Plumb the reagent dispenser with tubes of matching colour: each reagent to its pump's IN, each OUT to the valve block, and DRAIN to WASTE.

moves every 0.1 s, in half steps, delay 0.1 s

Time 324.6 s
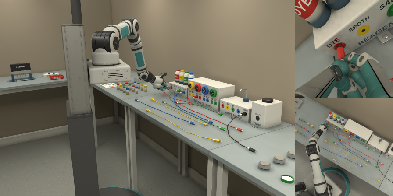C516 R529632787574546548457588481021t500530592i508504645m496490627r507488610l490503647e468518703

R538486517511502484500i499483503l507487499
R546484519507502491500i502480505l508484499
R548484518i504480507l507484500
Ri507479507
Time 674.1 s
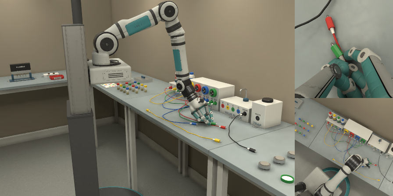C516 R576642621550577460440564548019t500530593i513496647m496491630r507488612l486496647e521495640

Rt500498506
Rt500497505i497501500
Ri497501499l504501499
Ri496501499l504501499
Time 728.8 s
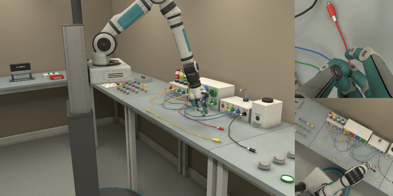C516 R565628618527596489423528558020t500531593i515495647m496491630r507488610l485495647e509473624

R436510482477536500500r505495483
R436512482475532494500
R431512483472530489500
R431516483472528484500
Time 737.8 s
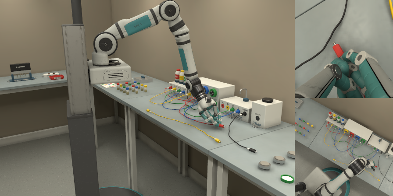C516 R583638606543577453448564556019t500529592i509496647m496491631r507488612l490497647e522494631

R458492483503524501500
R454494481503528501500
R454494481500528500500
R452496482498528501500
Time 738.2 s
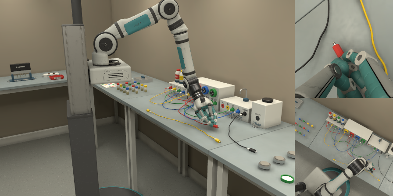C516 R573637602533577446461564566019t500529593i509496647m496491631r507487612l490497647e521492631

R454498481500530500500
R454500481500530500500
R457500482498528501500
R463500485498526501500
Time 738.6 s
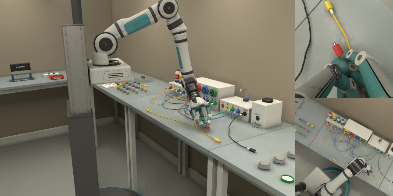C516 R564637599522577440474564572019t500529592i509496647m496491631r507488612l490497647e521491632

R473500486500522500500
R495504487500514500500
R513506490500508500500
R521506492
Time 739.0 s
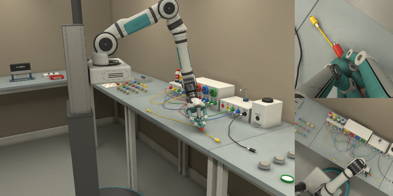C516 R560638596514577437484564575019t500529592i509496647m496491631r507488612l490497647e522493631

R520504495
R512502497
hold
hold
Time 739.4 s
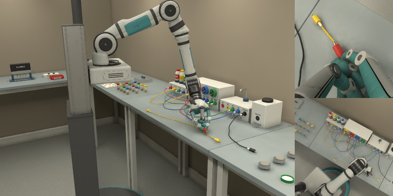C516 R564639595513577437484564575019t500529592i509496647m496491631r507488612l490497647e522494630

hold
R500502500
R502506499
R502508499
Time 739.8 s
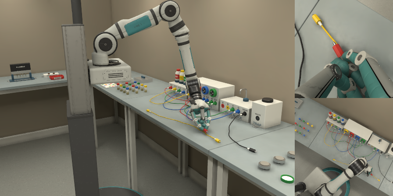C516 R564640595513577437484564575019t500529592i509496647m496491631r507488612l490497647e523495630

R502508499
hold
hold
hold
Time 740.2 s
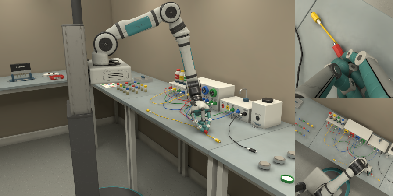C516 R565641596513577437484564575019t500529592i509496647m496491631r507488612l490497647e523496630

Rt500499507i503499500l497499500
hold
Rt500498505
Rr503498495l497499501
Ri502500500r503498494l499499500
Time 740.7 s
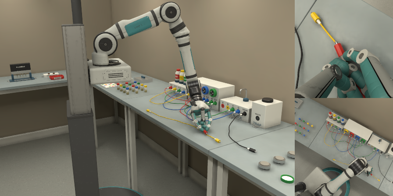C516 R565641596513577437484564575019t500530592i512495647m496492631r507488612l488497647e523496630

hold
Rt500498506l499499500
Rl499500500
Rt500499507
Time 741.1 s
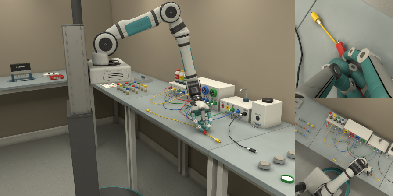C516 R565641596513577437484564575019t500529593i513496647m496491631r507488612l487496647e523496630

Rt500499507l500500499
hold
Rt500498506
R499500498t500497505r504498493
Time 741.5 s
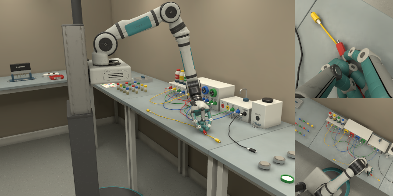C516 R565641596513577437484564575019t500530593i513496647m496492631r507488612l487496646e523496630

R499504498t500497505
R501506497
hold
Rt500498506
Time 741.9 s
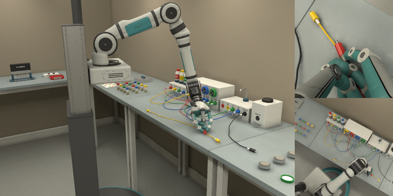C516 R565642595513577437484564575019t500529592i513496647m496491631r507488612l487496646e524497630

Rt500498507
hold
Rt500499507
Ri497501500l504501500
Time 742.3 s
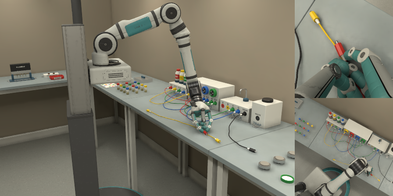C516 R565642595513577437484564575019t500530594i513496647m496491631r507488612l487496646e524497630

hold
Rt500497505i497501500
Ri497501500l504501500
Rt500497505i497501500
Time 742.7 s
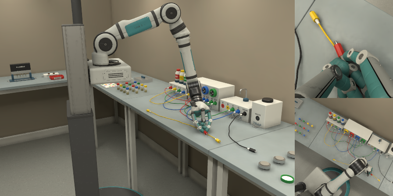C516 R565642595513577437484564575019t500530593i510497647m496492631r507488612l490497647e524497630

hold
Ri495502498l503501498
Rt500498506i494502497l505501497
Rt500498507i493502496l507501496
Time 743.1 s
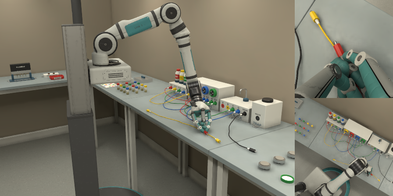C516 R565642595513577437484564575019t500529593i509497648m496491631r507488612l490497647e524497630

Ri493502496
Rl508500496
hold
hold
hold
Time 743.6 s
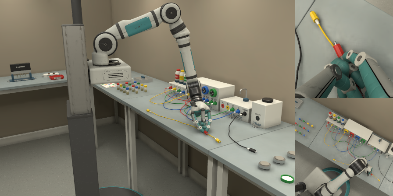C516 R565642595513577437484564575019t500530593i509497647m496491631r507488612l490497647e524497630

R498498501
R498494501
R499492498
R499490498
R499490498
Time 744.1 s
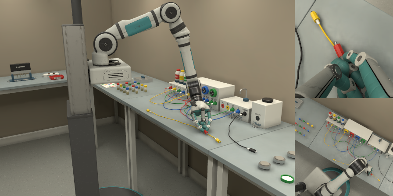C516 R565641595513577437484564575019t500530594i509498647m496491631r507488612l491497647e523496630

R499490498
R497492499
R497494499
hold
